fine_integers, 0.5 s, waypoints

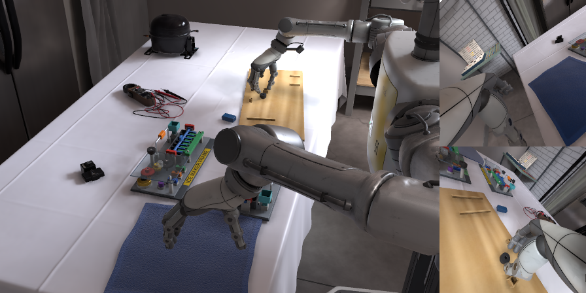R 426 -683 50, 0 0 -100, 85 52 0, 30, tips 15 28 134, 25 74 136, 7 74 135, -11 44 71. L 453 357 257, 0 0 -100, -100 0 0, 104, tips 9 10 133, 25 -112 135, 6 -113 135, -11 -113 131. Base. Camera 327 1006 875, 13 -83 -54, -99 -15 -1
42559,-68274,4972,-15399,-27370,-13,3035,1479,2753,13394,2520,7416,13565,707,7400,13535,-1080,4356,7108,45340,35726,25697,22196,-22230,-3,10370,877,992,13309,2489,-11245,13485,649,-11258,13531,-1137,-11312,13133,0,0,0

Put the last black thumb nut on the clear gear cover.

42448,-67853,2522,-15398,-27368,-15,3077,1492,2714,13469,2522,7413,13567,709,7406,13539,-1082,4355,7117,45355,35719,25693,22188,-22222,9,10370,877,991,13309,2492,-11245,13485,649,-11258,13531,-1138,-11312,13133,3,1,-3
